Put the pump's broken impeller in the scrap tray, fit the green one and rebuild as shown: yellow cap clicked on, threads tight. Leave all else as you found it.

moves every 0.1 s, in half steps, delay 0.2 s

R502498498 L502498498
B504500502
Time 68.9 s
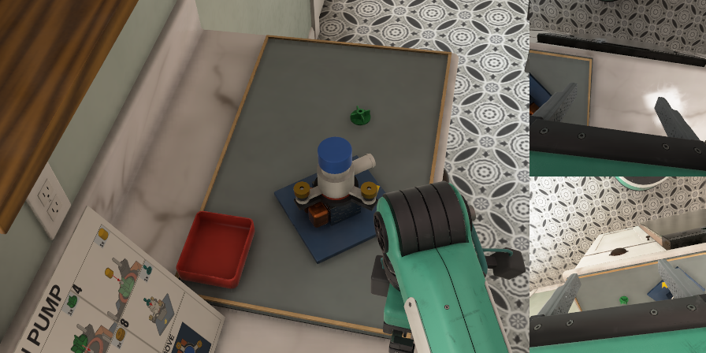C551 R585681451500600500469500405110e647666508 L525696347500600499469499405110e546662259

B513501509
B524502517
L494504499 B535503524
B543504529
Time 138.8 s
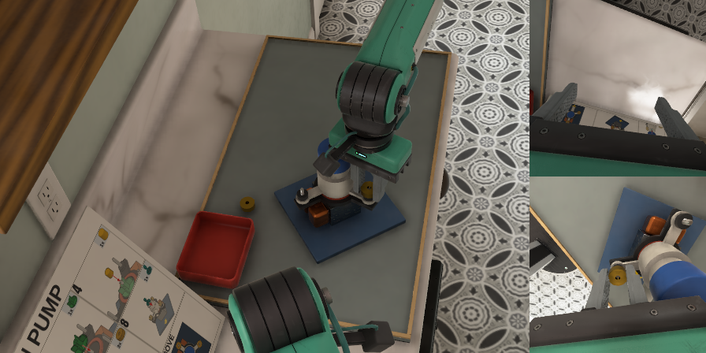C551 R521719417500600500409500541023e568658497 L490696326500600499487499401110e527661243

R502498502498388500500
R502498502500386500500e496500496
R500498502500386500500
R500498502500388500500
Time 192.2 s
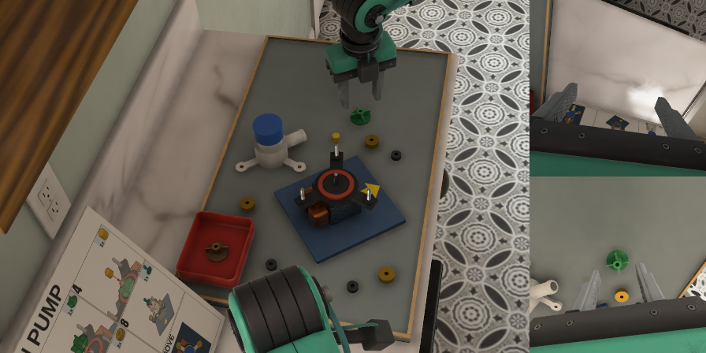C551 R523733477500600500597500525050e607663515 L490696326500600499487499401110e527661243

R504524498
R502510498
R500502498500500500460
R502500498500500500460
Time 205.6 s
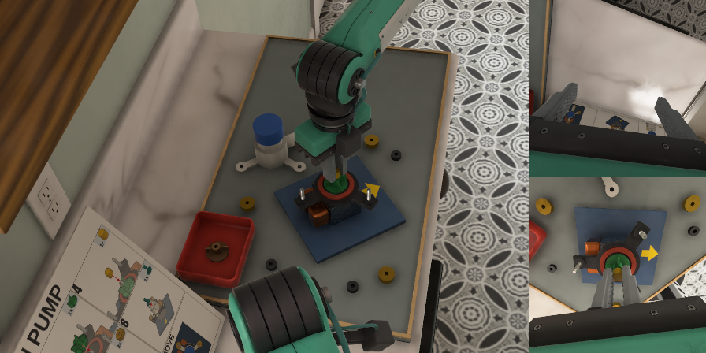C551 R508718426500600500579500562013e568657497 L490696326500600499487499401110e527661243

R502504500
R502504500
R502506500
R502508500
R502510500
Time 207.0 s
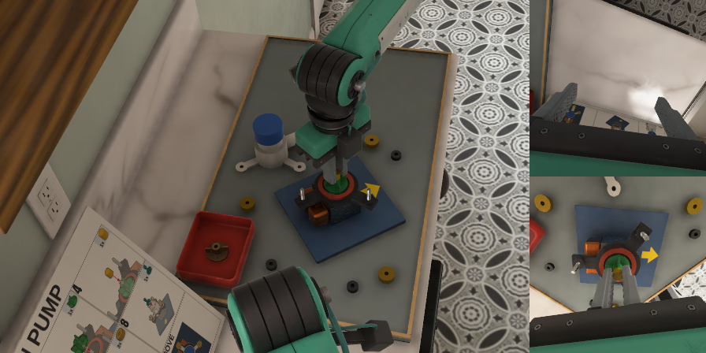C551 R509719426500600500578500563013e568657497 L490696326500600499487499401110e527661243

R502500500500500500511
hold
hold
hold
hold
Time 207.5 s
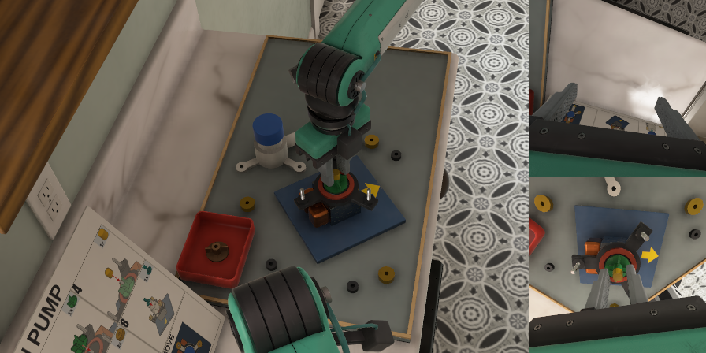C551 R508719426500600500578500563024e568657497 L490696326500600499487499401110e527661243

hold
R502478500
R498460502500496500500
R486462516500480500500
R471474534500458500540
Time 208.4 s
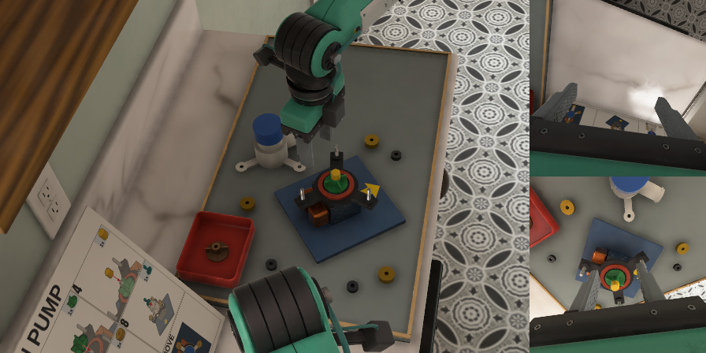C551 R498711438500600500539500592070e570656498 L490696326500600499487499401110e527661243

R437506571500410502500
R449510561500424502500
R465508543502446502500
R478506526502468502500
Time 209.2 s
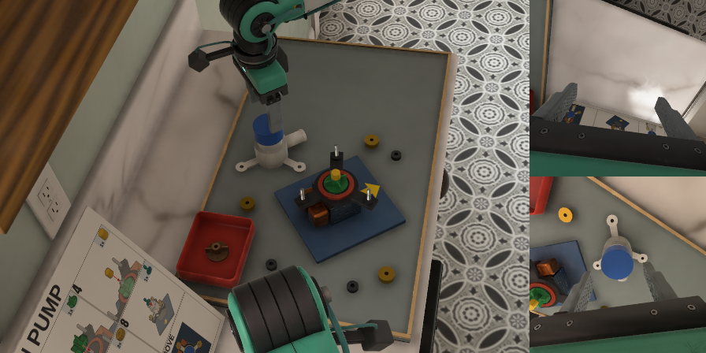C551 R482714458500600500459500591070e567658497 L490696326500600499487499401110e527661243

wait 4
R502498498
hold
R502498498
hold
R502506498
R502524498500502500500
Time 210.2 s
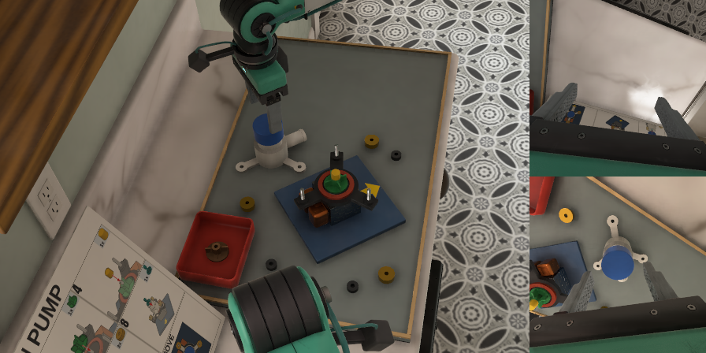C551 R482714458500600500459500591070e567658497 L490696326500600499487499401110e527661243

R502548498
R502570500
R502574500
R504562500
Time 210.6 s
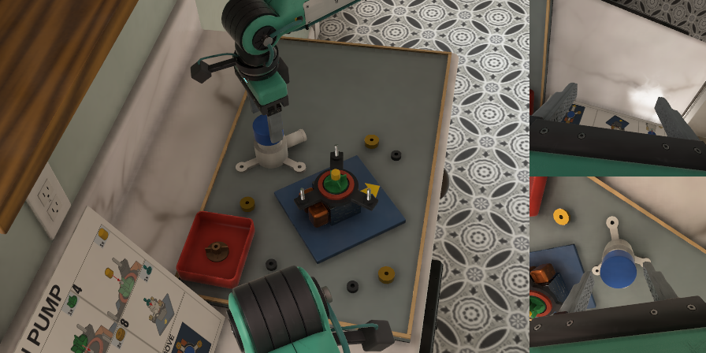C551 R482726458500600500460500592070e567662496 L490696326500600499487499401110e527661243

R504544500
R502530498
R502518498
R502506498
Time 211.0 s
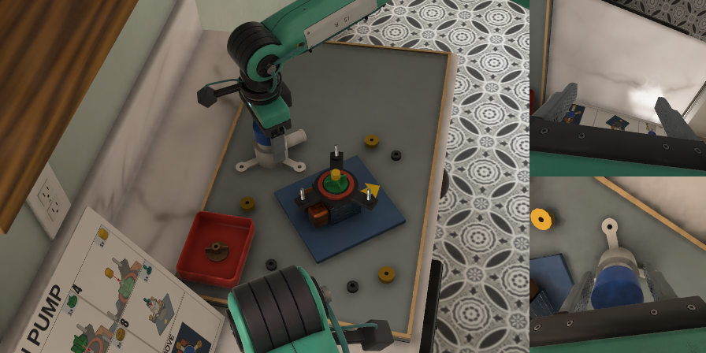C551 R482736458500600500460500591070e566667496 L490696326500600499487499401110e527661243

R502500500500500500460
R502498500500500500460
R502498498500500500460
R502498498500500500490
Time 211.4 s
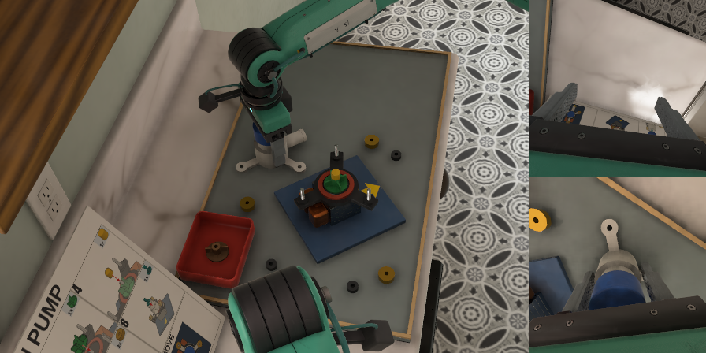C551 R482737458500600500460500592058e566668496 L490696326500600499487499401110e527661243

R502498498500500500490
R502498498500500500490
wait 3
R504476498e494484496
R506452496
R512424486
R524406476
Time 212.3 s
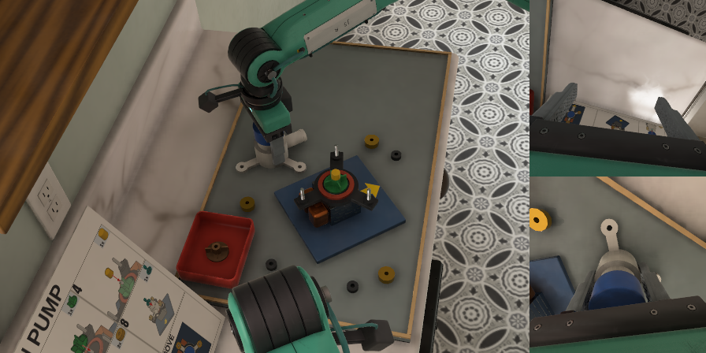C551 R482732457500600500460500592057e567665496 L490696326500600499487499401110e527661243

R532396468
R539402457
R551432441
R565462427
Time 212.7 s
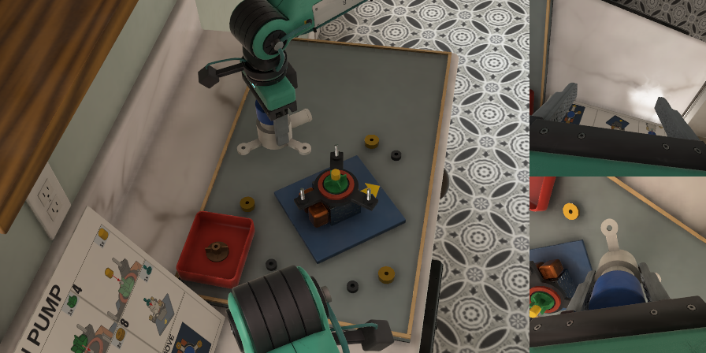C551 R487714452499600500460500592057e569657498 L490696326500600499487499401110e527661243

R573484419
R575494419e492490492
R563500429
R549504445
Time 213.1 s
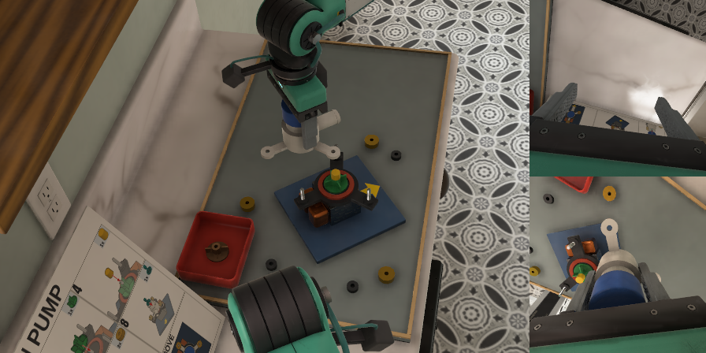C551 R500707436499600500460500592057e570654498 L490696326500600499487499401110e527661243

R531514466
R514518486
R506512496
hold
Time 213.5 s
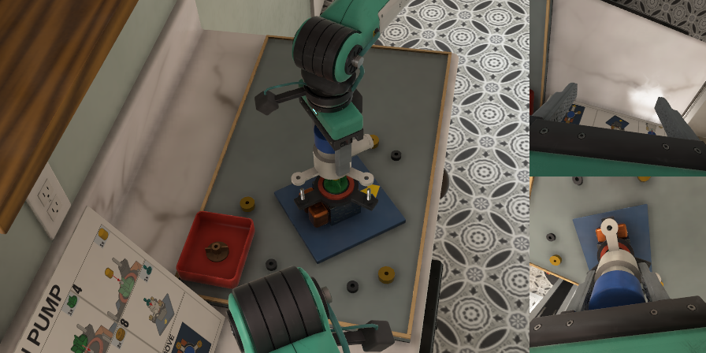C551 R508709425500600500460500591057e568655497 L490696326500600499487499401110e527661243

hold
hold
R502500500
R502504500
R502506500502498500500
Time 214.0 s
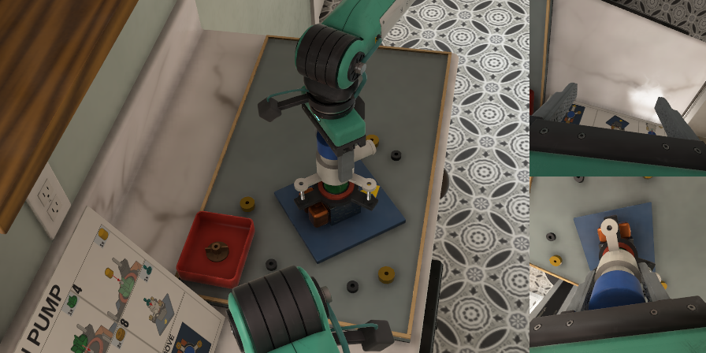C551 R508710425500600500460500592057e568655497 L490696326500600499487499401110e527661243

R502506500
R502506500500500500500
R502504500
R502502500
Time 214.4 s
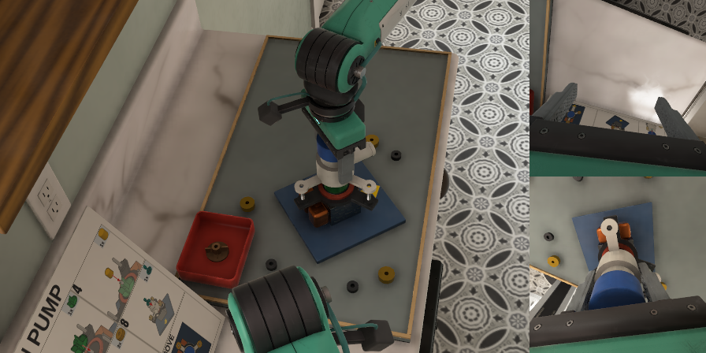C551 R508712425500600500459500591057e568656497 L490696326500600499487499401110e527661243

R502502498
R502504498
R502504498
R502504500
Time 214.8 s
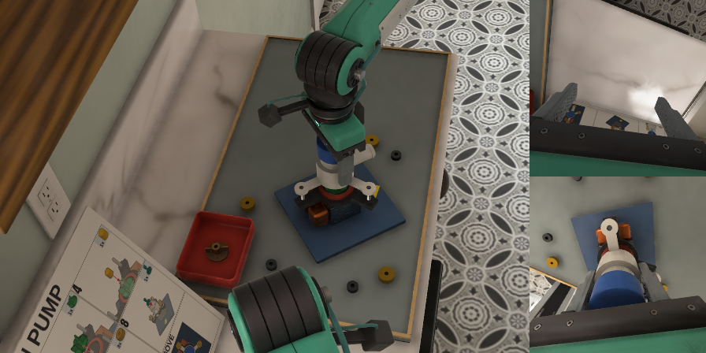C551 R508713425500600500459500591057e568656497 L490696326500600499487499401110e527661243

R502506500
R502508500
R502508500
R502506498
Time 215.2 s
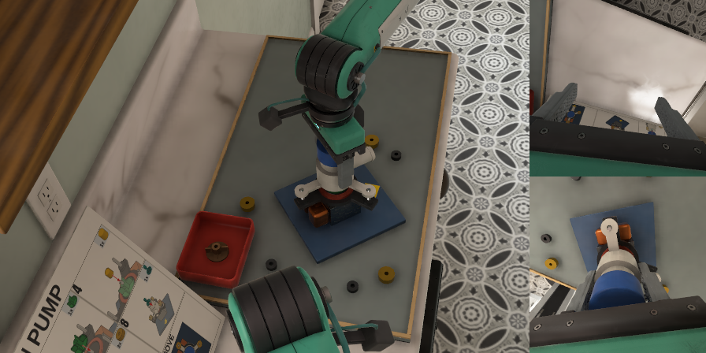C551 R508715425500600500459500591057e568657497 L490696326500600499487499401110e527661243

R502506498
R502506500
R502506500
R502508500
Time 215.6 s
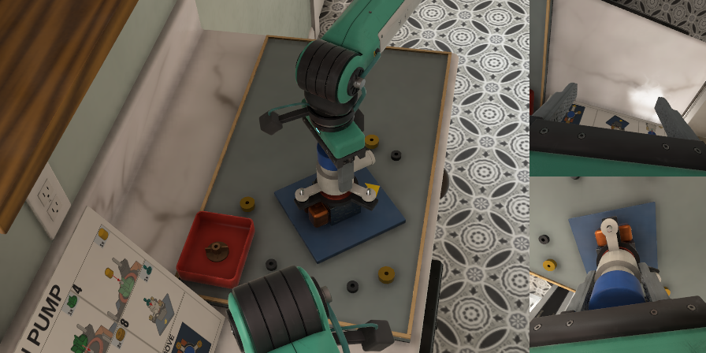C551 R508717425500600500459500591057e568658497 L490696326500600499487499401110e527661243

R504508498
R504506498500500500513
hold
R502502500
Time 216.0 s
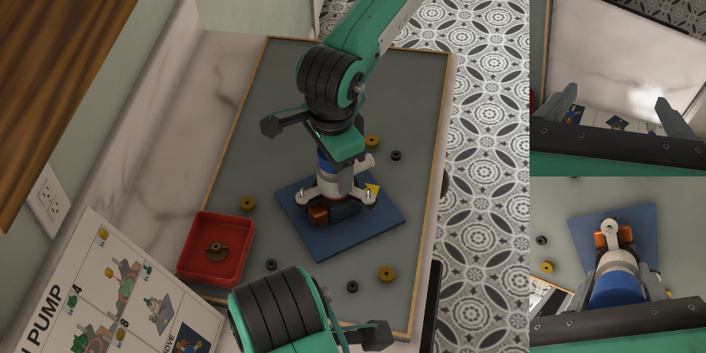C551 R508719425500600500459500591057e568659497 L490696326500600499487499401110e527661243

hold
R502498500
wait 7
R504498500
hold
hold
hold
R502482500
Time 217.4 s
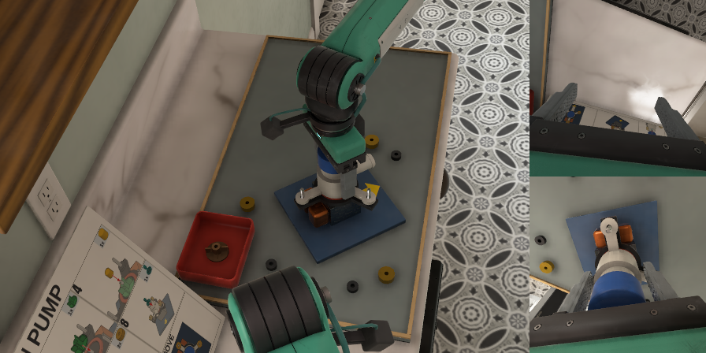C551 R509720426500600500459500591070e568659497 L490696326500600499487499401110e527661243

R502462500
R502440500
R502426500e500464496
R500424498
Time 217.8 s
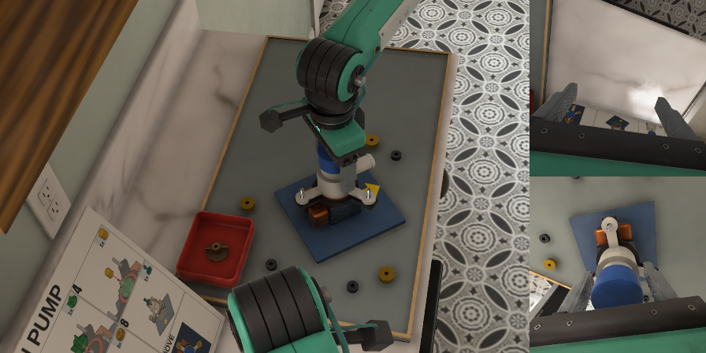C551 R509712426500600500459500591070e568656497 L490696326500600499487499401110e527661243

R496428494
R482450478
R461476461500500500460
R439498441500500500460
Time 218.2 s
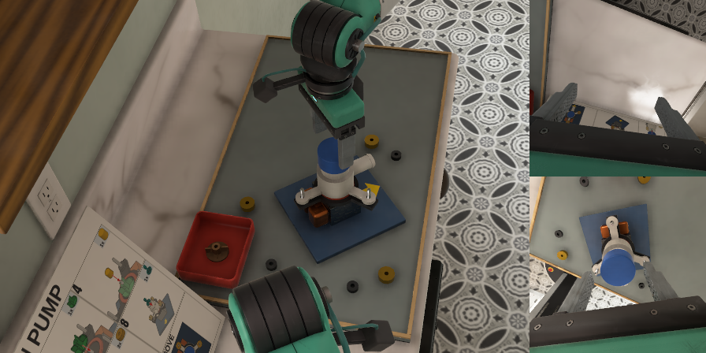C551 R507698424500600500459500591070e566650495 L491696326500600499487499401110e527661243

R427512427500500500468
R431540429
R441566439
R453586453
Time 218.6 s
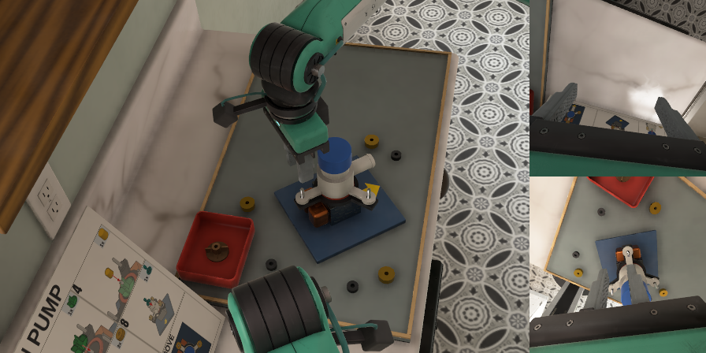C551 R491701410501600500459500591026e552651481 L490696326500600499487499401110e527661243

R463594463
R474590474e473540462
R482578482
R490554488
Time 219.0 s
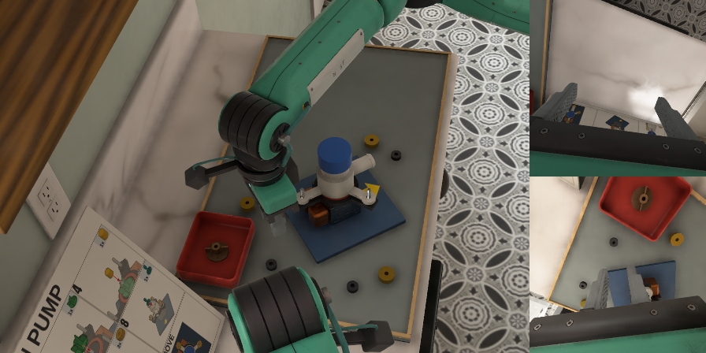C551 R482721402501600500459500591026e544659471 L490696326500600499487499401110e527661243

R496532492
R500512498
R502502500500500502500
hold
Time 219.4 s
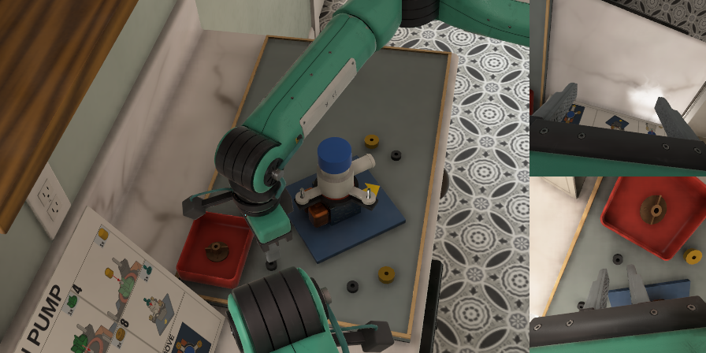C551 R480729400501600500459500591026e543663468 L490696326500600499487499401110e527661243

hold
R502516502
R502532502
R504542500
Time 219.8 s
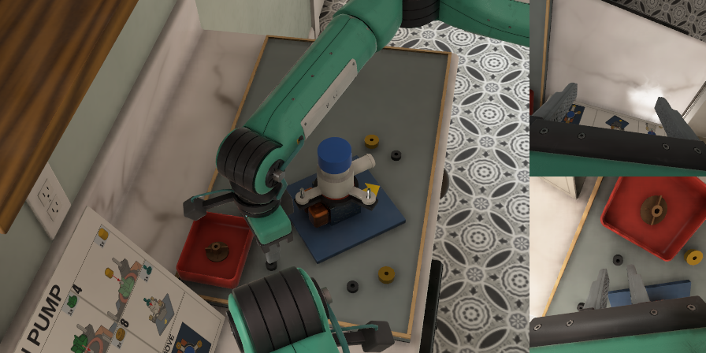C551 R480730400500600500459500591026e543664469 L490696326500600499487499401110e527661243

R504540500
R502532500
R502522500
R502510500
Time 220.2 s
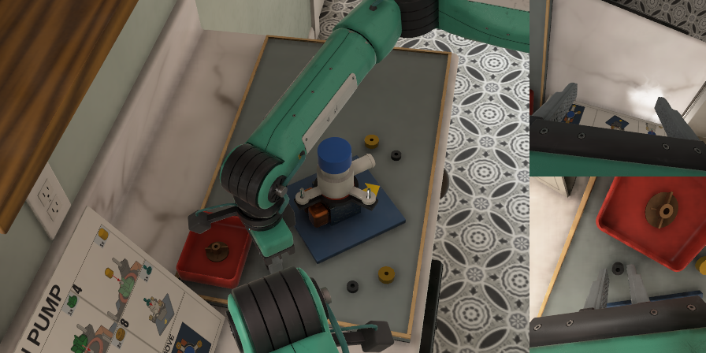C551 R480740400500600500459500591026e542668468 L490696326500600499487499401110e527661243

R502504502500500500474
hold
R504498500
hold
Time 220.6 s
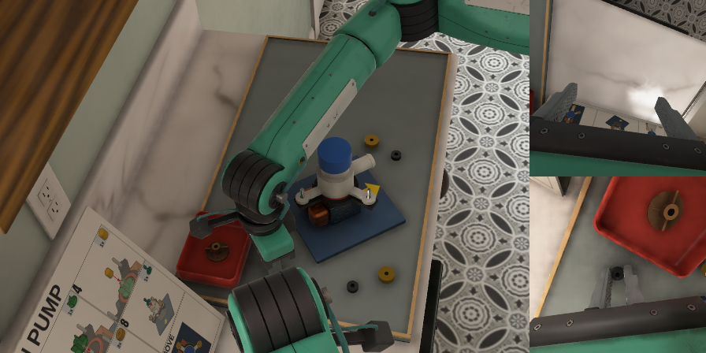C551 R480741400500600500459500591016e542669468 L490696326500600499487499401110e527661243

hold
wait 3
R502476500
R504448504
R512422516
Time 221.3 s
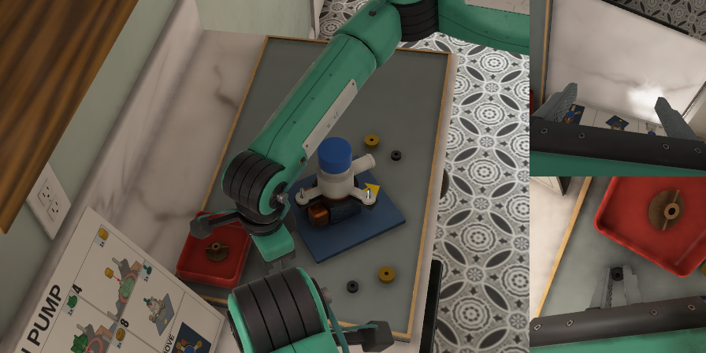C551 R481740400500600500459500591016e542668468 L490696326500600499487499401110e527661243

R522408532
R533398546
R541400555
R547426563
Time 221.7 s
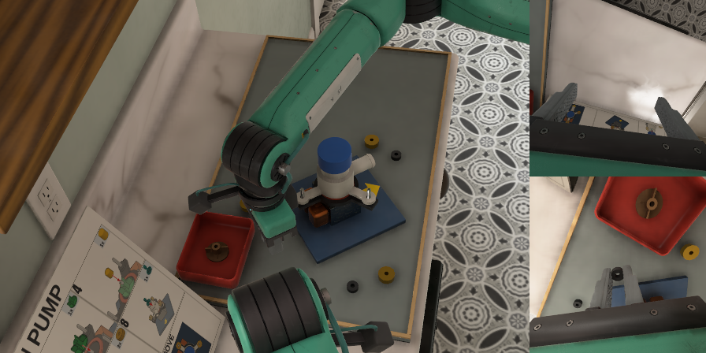C551 R484723404500600500459500591016e547659475 L490696326500600499487500401110e527661243

R549456565e547480557
R537488549e535490539
R522510530
R510522512
